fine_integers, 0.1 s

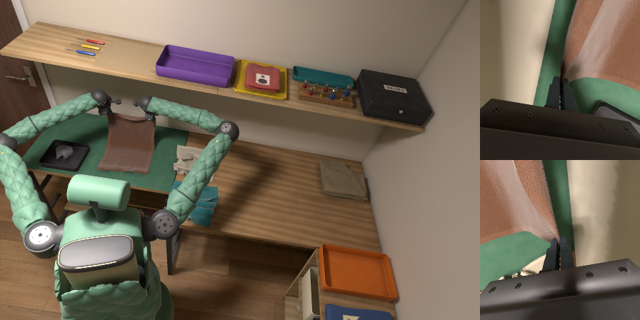R 847 -240 229, 45 -12 -89, 85 -23 47, 4. L 912 10 230, 45 -12 -88, -85 23 -47, 4. Base. Camera -694 -215 1547, 63 -27 -73, -24 -96 15
84696,-23959,22928,21647,16603,4099,396,91205,1001,23015,-17020,22165,-5508,394,0,0,0

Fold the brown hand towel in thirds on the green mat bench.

87050,-24607,20636,21927,16809,3844,127,93571,355,20647,-17241,22456,-5031,216,-9,1,1
